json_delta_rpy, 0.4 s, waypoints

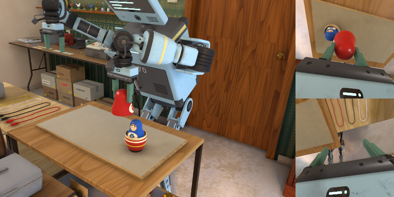R 496 -290 308, 0 0 -100, 0 -100 0, 110. L 586 247 209, 0 0 -100, 0 -100 0, 57. Base. Camera 1261 864 551, -75 -56 -35, -61 80 3

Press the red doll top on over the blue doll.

{"right": {"position": {"x": 0.1, "y": -0.2, "z": -0.7}, "rotation": {"roll": 0.0, "pitch": 0.1, "yaw": 0.0}}, "left": {"position": {"x": -3.6, "y": 61.2, "z": 7.3}, "rotation": {"roll": 0.2, "pitch": 0.1, "yaw": 0.0}, "grip": 0.41}, "base": {"forward": 0.0, "left": 0.1, "turn_left": 0.0}}
